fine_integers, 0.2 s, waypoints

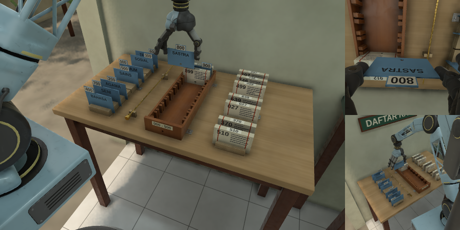R 805 19 162, 0 0 -100, -14 99 0, 121, tips 0 -74 176, 30 101 173, 0 70 178, -30 101 173. Base. Camera -18 -456 613, 65 41 -64, 52 -85 -2
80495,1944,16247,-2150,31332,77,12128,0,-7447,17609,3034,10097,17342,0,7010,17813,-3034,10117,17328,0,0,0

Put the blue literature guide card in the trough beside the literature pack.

81438,-2872,15084,-2123,31324,22,10627,0,-7081,17751,3034,10058,17362,0,6253,17955,-3034,10077,17348,8,0,-1
